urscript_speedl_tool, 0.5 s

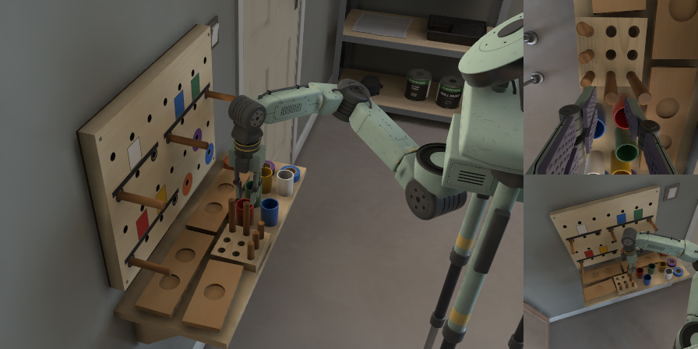R -23 926 1151, 0 100 0, -95 0 31, 31. Base. Camera 1100, 1 60 80, 100 -2 0

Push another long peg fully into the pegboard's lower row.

speedl(in_tool([0.000, 0.001, 0.089, 0.00, 0.00, 0.02]), a=5)
rq_move(255)
set_base([0.000, 0.000, 0.000])
